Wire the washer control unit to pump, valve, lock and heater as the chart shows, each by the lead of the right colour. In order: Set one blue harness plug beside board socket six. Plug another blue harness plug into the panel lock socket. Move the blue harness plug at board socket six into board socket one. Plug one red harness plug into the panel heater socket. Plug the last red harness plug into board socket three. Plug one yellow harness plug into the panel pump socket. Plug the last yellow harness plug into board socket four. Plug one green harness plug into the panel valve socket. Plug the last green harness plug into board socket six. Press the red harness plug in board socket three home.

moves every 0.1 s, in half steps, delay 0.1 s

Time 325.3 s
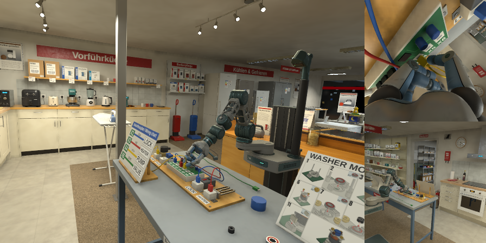C509 R510599522433562459447421468000t500521629i519500655m500481596r485500653e590507582

hold
R498514504
R498514504
hold
hold
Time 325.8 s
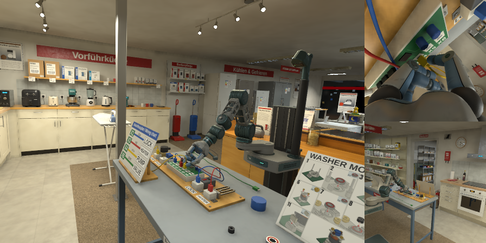C509 R510599522433562459447421468000t500521629i519500655m500481596r486500653e590507582

R496516505
hold
R497518506
hold
hold
R496518505
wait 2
R494516506
R495512507
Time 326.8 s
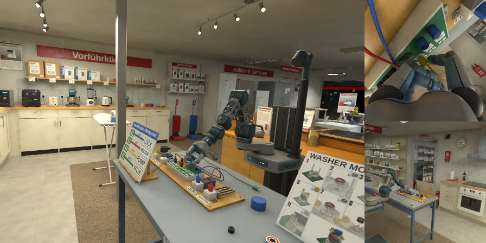C509 R510599522433562458447421468000t500521629i519500655m500481596r486500653e590507582

hold
R495510507
hold
hold
R496508505
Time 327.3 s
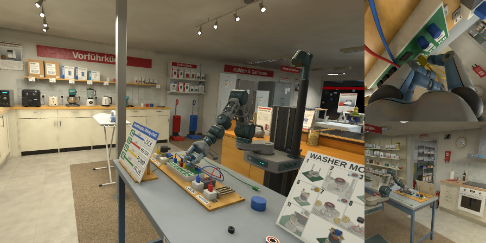C509 R510599522433562459447422468000t500521629i519500655m500481596r486500653e590507583

R498504504
R498502501
R500500500
hold
hold
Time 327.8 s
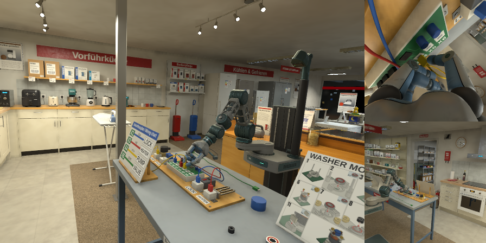C509 R510598522434563459446422468000t500521629i518500655m500481596r485500654e591506583

Ri509500499r493500499
Rr491500499
Ri509500499
Ri506500500r495500501
Ri500500502r501500503
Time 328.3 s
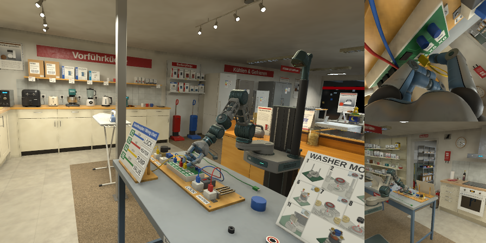C509 R510599522434563459446422468000t500521629i527500654m500481596r479500652e591506583

Ri498500502r509500501
Ri497500502
Rr504500502
Ri498500501r498500503
Rr496500503
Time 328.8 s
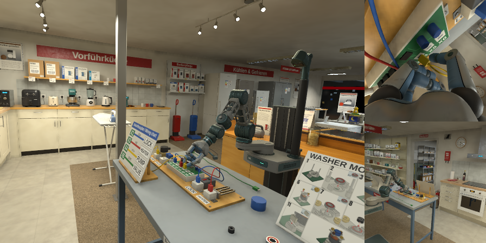C509 R510598522433563460446422468000t500521629i525500657m500481596r486500655e591506583

hold
hold
Ri496500500r496500501
hold
Rr497500501
Ri498500500
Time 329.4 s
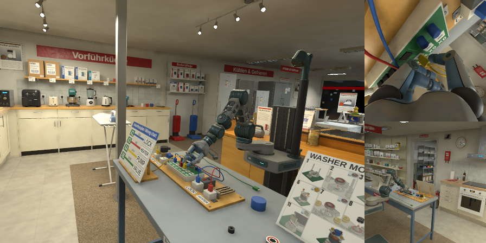C509 R510598522434563459446422468000t500521629i522500657m500481596r481500657e591506583

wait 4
Rr498500501
Rr497500502
Rr495500502
hold
Rr494500502
R497500502r494500502
R494500506r493500502
